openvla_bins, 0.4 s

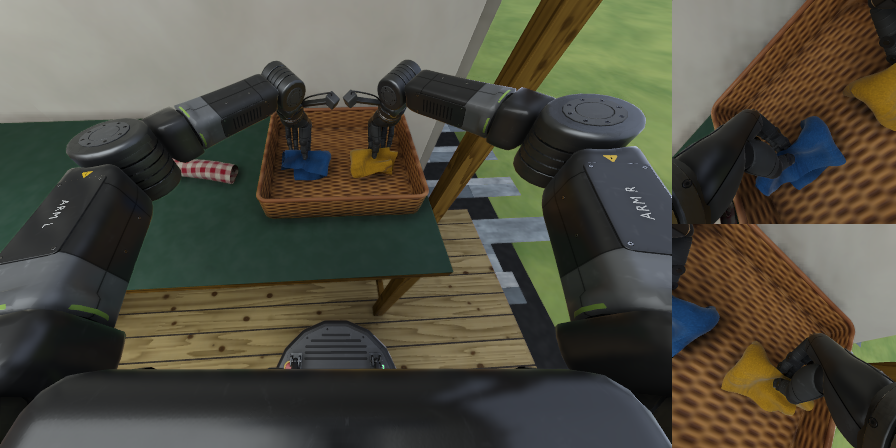R 114 -216 675, 1 73 69, -6 -68 73, 0, tips 16 36 124, 22 51 126, 3 51 126, -12 48 122, -27 49 109. L -92 -213 673, -2 73 69, -6 68 -73, 0, tips 16 -36 124, 20 -52 126, 5 -51 125, -13 -48 122, -28 -49 110. Base. Head 0 54. Camera 1332, 0 -52 -85

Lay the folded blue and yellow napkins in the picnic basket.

130 161 120 126 127 128 0 128 128 128 128 128 128 128 128 128 128 128 128 128 128 128 129 161 120 127 129 128 0 128 128 128 128 128 128 128 128 128 128 128 128 128 128 128 128 128 128 128 128
